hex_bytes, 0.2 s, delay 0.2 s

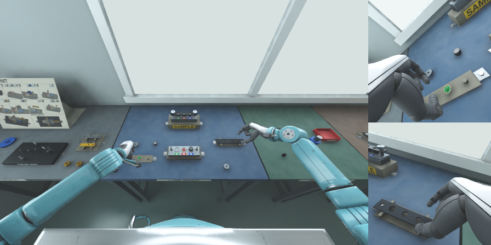R 311 548 387, -51 86 0, 0 0 100, 27, tips 15 18 124, 15 76 126, 7 44 74. L -248 557 281, -1 100 6, 18 6 -98, 15, tips 17 -26 106, 17 -68 108, 6 -43 74. Base. Head 0 48. Camera 606, 0 74 67, 100 0 0

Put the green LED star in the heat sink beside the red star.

800800800800800800B6D80080080080080080080080080083E7F98C9800800800D9F800800800800800800800800800800800800800800
